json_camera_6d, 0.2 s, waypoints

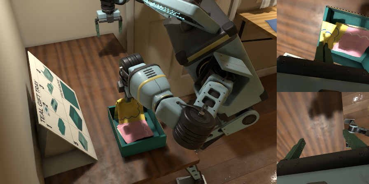R -155 -317 1385, -2 76 65, 94 -20 27, 109. L -43 28 1059, -10 58 81, 31 79 -53, 2. Base. Camera 823, 2 -76 -65
{"right": {"position": [-0.155, -0.317, 1.385], "rotation": [-0.332, -0.618, 0.712, 0.943, -0.199, 0.267], "gripper": 0.109}, "left": {"position": [-0.043, 0.028, 1.059], "rotation": [0.945, -0.201, 0.258, 0.311, 0.790, -0.528], "gripper": 0.002}, "base": [0.000, 0.000, 0.000]}

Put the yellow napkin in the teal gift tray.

{"right": {"position": [-0.155, -0.317, 1.385], "rotation": [-0.332, -0.618, 0.712, 0.943, -0.199, 0.267], "gripper": 0.109}, "left": {"position": [-0.042, 0.032, 1.058], "rotation": [0.945, -0.201, 0.258, 0.311, 0.794, -0.522], "gripper": 0.000}, "base": [0.000, 0.000, 0.000]}
